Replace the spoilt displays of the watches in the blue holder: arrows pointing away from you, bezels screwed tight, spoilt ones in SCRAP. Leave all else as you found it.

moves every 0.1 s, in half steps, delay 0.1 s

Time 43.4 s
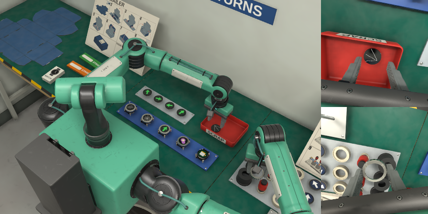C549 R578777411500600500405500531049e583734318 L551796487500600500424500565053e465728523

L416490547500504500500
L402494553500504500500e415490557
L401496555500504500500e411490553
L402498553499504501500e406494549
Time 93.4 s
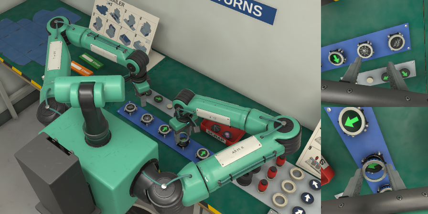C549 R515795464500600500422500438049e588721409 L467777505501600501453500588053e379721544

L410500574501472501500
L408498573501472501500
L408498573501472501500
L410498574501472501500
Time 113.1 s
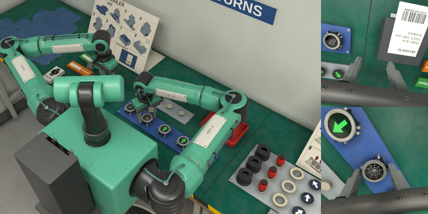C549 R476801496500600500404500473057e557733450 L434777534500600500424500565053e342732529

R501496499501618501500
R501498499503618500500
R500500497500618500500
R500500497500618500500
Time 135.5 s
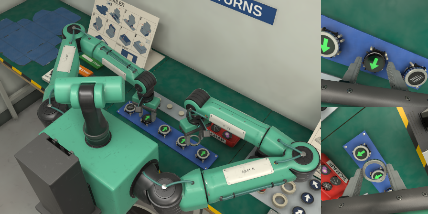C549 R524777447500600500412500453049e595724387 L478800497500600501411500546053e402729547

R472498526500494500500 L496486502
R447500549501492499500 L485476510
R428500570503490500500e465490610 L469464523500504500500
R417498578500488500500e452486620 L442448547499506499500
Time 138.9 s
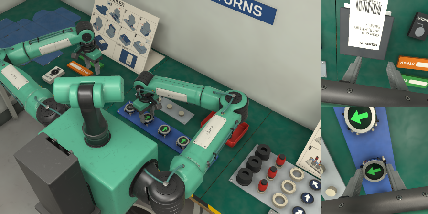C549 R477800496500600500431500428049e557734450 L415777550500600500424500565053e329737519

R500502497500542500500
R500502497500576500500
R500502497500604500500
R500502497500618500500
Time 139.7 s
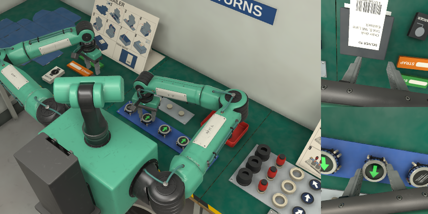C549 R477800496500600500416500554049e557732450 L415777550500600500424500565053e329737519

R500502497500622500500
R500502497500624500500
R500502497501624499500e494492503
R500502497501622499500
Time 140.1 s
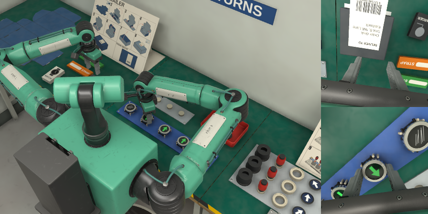C549 R477800496500600500488500599049e557731450 L415777550500600500424500565053e329737519

R500502497501622501500 L500498497
R500502497501622501500e496490502
R500502497500622500500
R500502497500622500500
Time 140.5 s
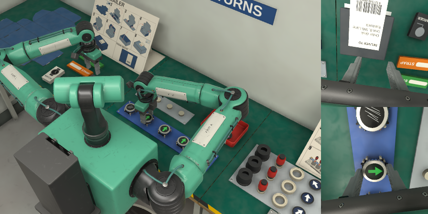C549 R477800496500600500568500573049e556728450 L415777550500600500424500565053e329737518

R500502497500622500500
R500502497500624500500
R500502497500624500500
R500502497500622500500e497486500
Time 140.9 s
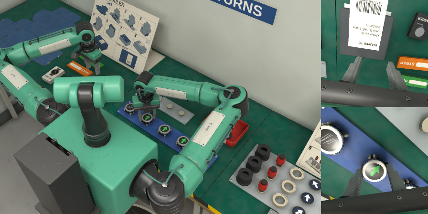C549 R477801496500600500600500493049e556727450 L415777550500600500424500565053e329737518

R500500497500622500500
R500500497501622499500
R500502497500622500500
R500502497500622500500
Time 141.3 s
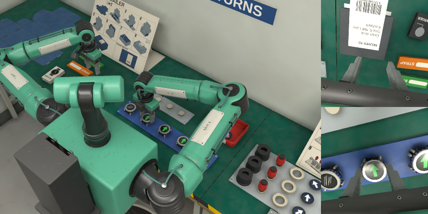C549 R477801496500600500558500419049e555724450 L415777550500600500424500565053e329737518

R500500497500618500500
R500500497500596500500
R500500497500570500500
R500500497500538500500
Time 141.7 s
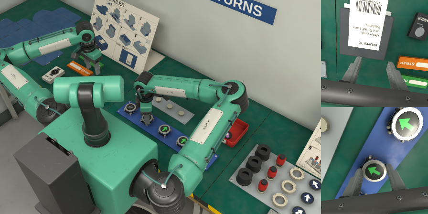C549 R477801496500600500492500400049e555721450 L415777550500600500424500565053e329737518

R500500497500514500500
hold
hold
R500500497500498500510
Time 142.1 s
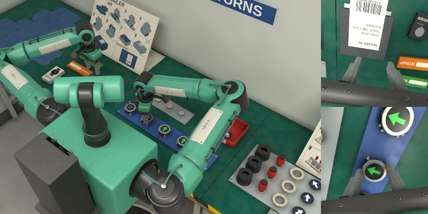C549 R477801496500600500485500401049e555721450 L415777550500600500424500565053e329737518

R500500497500498500508
R500500497
hold
R500498497500492500500
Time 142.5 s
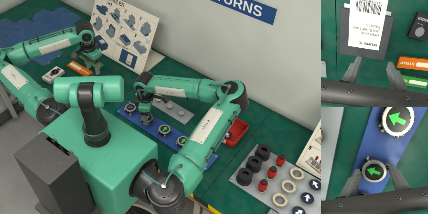C549 R477801496500600500486500401057e555721450 L415777550500600500424500565053e329737518

R500498497500452500500
R500498497500408500500e503508500
R500498497500384500500
R500498497500380500500
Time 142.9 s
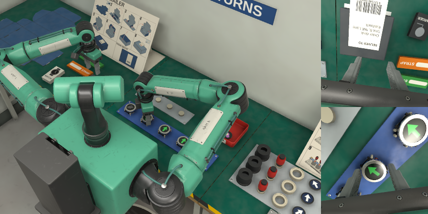C549 R477801496500600500540500408057e555723450 L415777550500600500424500565053e329737518

R500498497500380500500
R501498499501380501500
R501498499501380501500
R500498497500380500500
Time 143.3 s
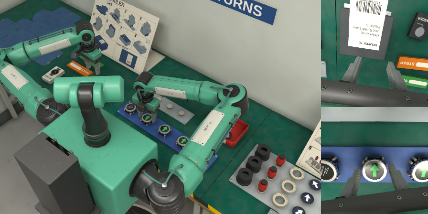C549 R477801496500600500596500471057e556726450 L415777550500600500424500565053e329737518

R500498497500378500500
R500498497500378500500
R501498499500380500500
R500498497500380500500e499504501
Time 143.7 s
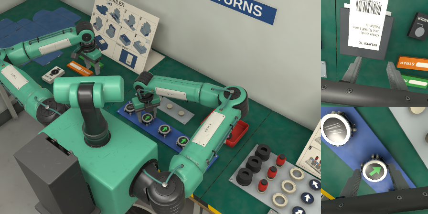C549 R477801496500600500583500556057e556729450 L415777550500600500424500565053e329737518

R500498497501380501500
R500498497501380501500
R501500499500380500500
R501500499500380500500
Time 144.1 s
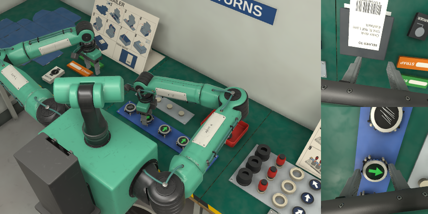C549 R477801496500600500511500599057e557730450 L415777550500600500424500565053e329738519

R500498497500380500500
R500498497500384500500
R500498497500406500500
R500498497500434500460
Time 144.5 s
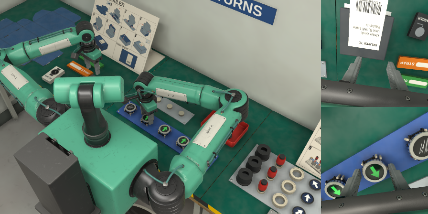C549 R477801496500600500436500577057e557732450 L415777550500600500424500565053e329738518

R500498497500464500460
R500498497500488500460
R501500499500498500490
R501500499500506500490
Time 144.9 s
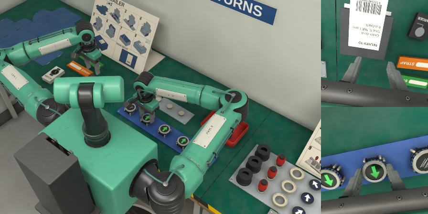C549 R477801496500600500425500566049e557733450 L415777550500600500424500565053e329738518

R501498499500530500490
R500500497500558500500
R500500497501584499500e494488503
R500500497501602499500
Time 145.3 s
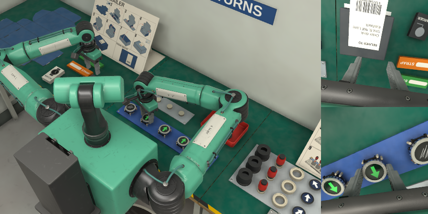C549 R477801496500600500454500589049e557732450 L415777550500600500424500565053e329737519

R500500497500610500500
R500500497500610500500
R501500496500612500500
R501498496500612500500
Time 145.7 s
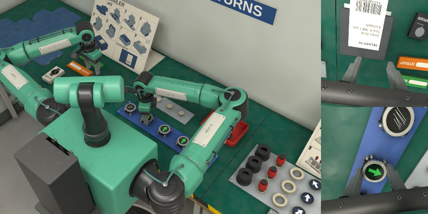C549 R477801496500600500532500595049e557730450 L415777550500600500424500565053e329737518

R501498496500612500500
R500500497501612499500
R500500497501612499500e496486502
R500498497500612500500
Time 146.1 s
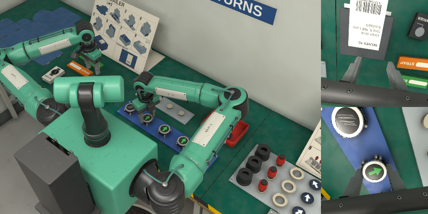C549 R477801496500600500591500542049e556728450 L415777550500600500424500565053e329737518

R500500497500612500500
R500498497500612500500
R500498497500612500500
R500498497500612500500
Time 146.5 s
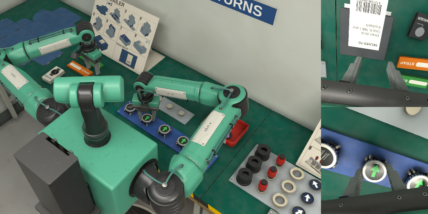C549 R476801496500600500593500462049e556726450 L415777550500600500424500565053e329737518

R500498497500612500500e493482502
R500498497500610500500
R500498497500602500500
R500498497500590500500
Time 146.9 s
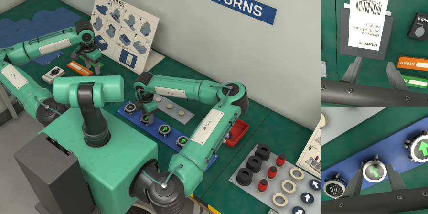C549 R477801496500600500539500408049e555723450 L415777550500600500424500565053e329737518

R501498499500576500500
R501498499500562500500
R499498499500548500500
R499498499500534500500
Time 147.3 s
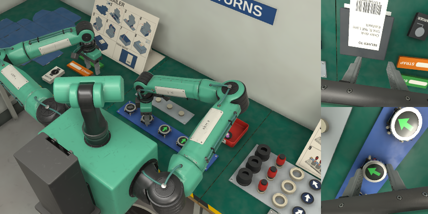C549 R477801496500600500495500400050e555721450 L415777550500600500424500565053e329737518

R501498499500520500500
hold
R501498499501504499500
hold
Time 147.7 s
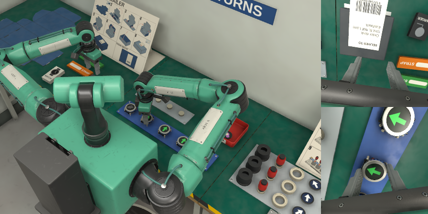C549 R477801496500600500487500401049e554721450 L415777550500600500424500565053e329737518

hold
R500498497501502501512
hold
R500498497500502500500
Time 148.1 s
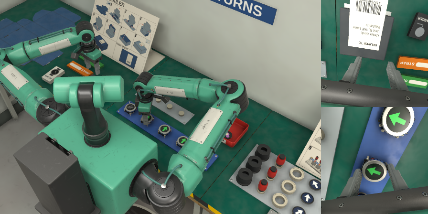C549 R477801496500600500486500401061e555721450 L415777550500600500424500565053e329737518

hold
hold
R501490499
R499480499
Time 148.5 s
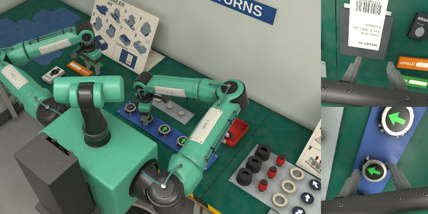C549 R477800496500600500486500401061e554721450 L415777550500600500424500565053e329737518

R492472506500502500500
R478472515500504500500
R458478532500506500500
R442486547500506500500
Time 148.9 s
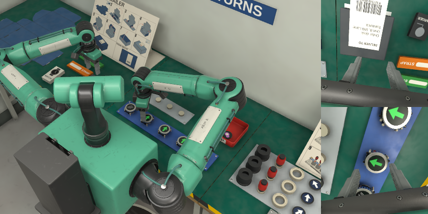C549 R472795500500600500483500401061e550718453 L415777550500600501424500565053e329737518

R433494553500508500500
R435498551503508500500
R450498538503506500500
R469498521501504501500
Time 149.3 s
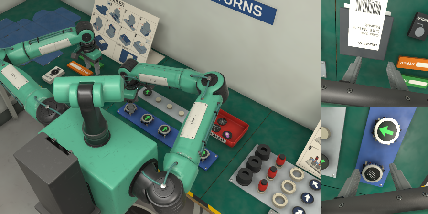C549 R459795510500600500478500402061e536720460 L415777550500600500424500565053e329737519

R487498507
R496498502500502500500
hold
hold
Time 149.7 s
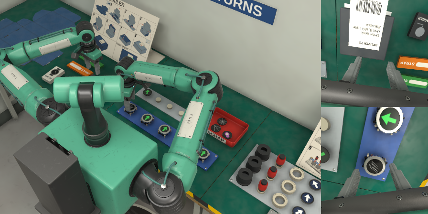C549 R457795512500600499476500403061e534721461 L415777550500600500424500565053e329737519

R500504497
R501512496
R500520497501498501500
R500522497
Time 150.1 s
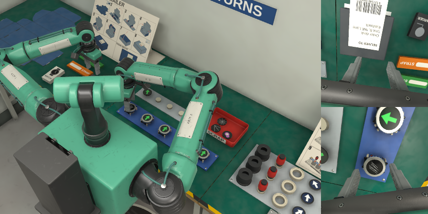C549 R457797512500600500477500403061e534722461 L415777550500600500424500565053e329737519

R500518497
R500514497
R500508497
hold
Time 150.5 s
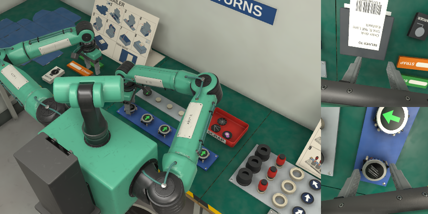C549 R457801512500600500477500403061e534724462 L415777550500600500424500565053e329737519

hold
R500498497500500500460
R500498497500500500460
R500498497500500500460
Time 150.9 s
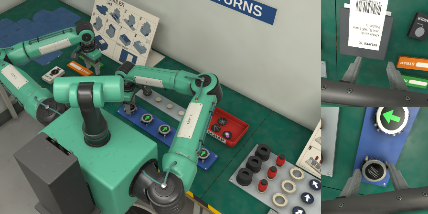C549 R457801512500600500477500403049e534724462 L415777550500600500424500565053e329737519

R500498497500500500490
R501498499500500500490
R501498499500500500490
hold
hold
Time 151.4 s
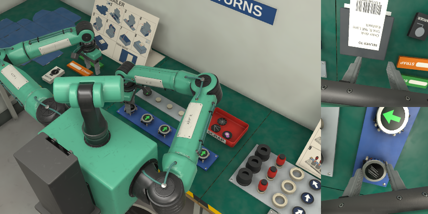C549 R457801512500600500477500403049e534724462 L415777550500600500424500565053e329737519

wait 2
R500498497501480499500
R500498497501456499500
R500498497500424500500
R500498497500396500500
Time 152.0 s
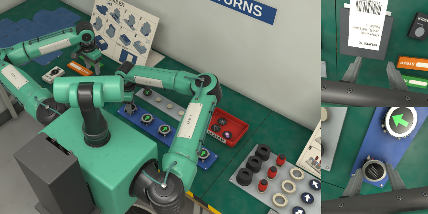C549 R457801512500600500507500400049e534725462 L415777550500600500424500565053e329737519

R500498497500382500500
R500498497500378500500
R500498497500378500500
R500498497500378500500
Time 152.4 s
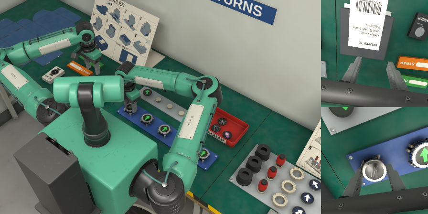C549 R457801512500600500581500441049e535728462 L415777550500600500424500565053e329737519

R500498497500378500500
R500498497500378500500
R500498497500378500500
R501498499500378500500
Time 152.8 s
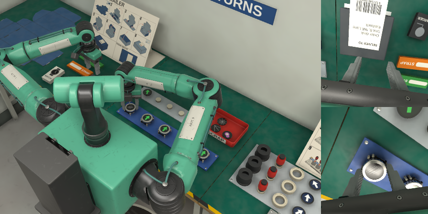C549 R457800512500600500597500526049e535731462 L415777550500600500424500565053e329737519

R501498499500378500500
R500498497500378500500
R500498497499378501500
R500498497499378501500
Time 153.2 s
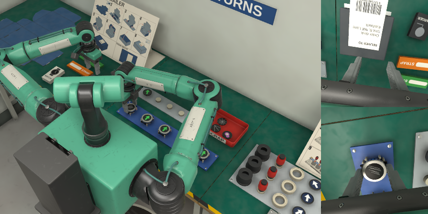C549 R457800512500600500541500591049e536733462 L415777550500600500424500565053e329737518

R500498497500378500500
R500498497500378500500
R500498497500378500500
R500498497500378500500
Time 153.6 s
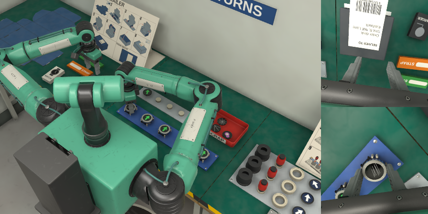C549 R457800512500600500456500590049e536735462 L415777550500600500424500565053e329737519

R500498497500378500500
R500498497500380500500
R500498497500380500500
R501498499500378500500
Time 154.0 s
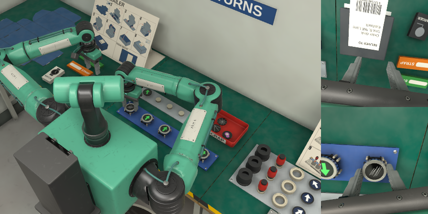C549 R457800512500600500403500523049e536736462 L415777550500600500424500565053e329737519

R501498499500378500500
R500498497500382500500
R500498497500402500500
R500498497500428500500
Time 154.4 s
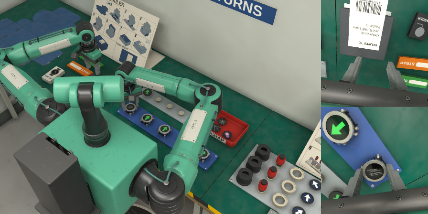C549 R457800512500600500417500445049e537737462 L415777550500600500424500565053e329737519

R500498497500462500500
hold
R500500497500498500500
hold
